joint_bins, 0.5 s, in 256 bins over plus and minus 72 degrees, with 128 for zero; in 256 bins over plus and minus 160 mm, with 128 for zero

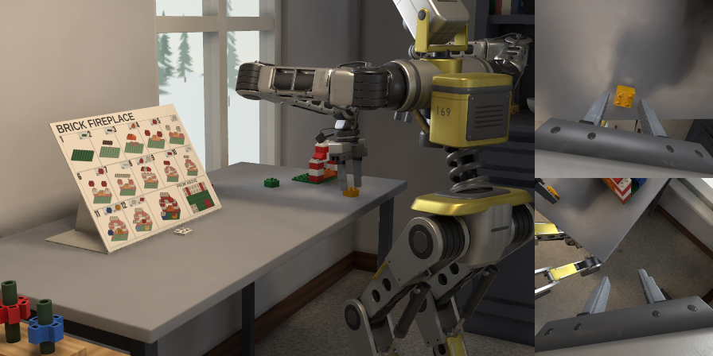R joints 115 60 -107 117 -71 77 -26, 391 -196 182, 3 23 -97, 99 -16 0, 50. L joints 93 38 -113 134 -96 71 109, 251 109 33, -12 -3 -99, 23 -97 0, 50. Torso joints 308. Base. Camera -1263 1273 479, 84 -50 -22, -51 -86 0

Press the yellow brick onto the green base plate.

128 128 128 128 128 128 128 117 127 127 125 127 125 125 128 117 129 128 128 128
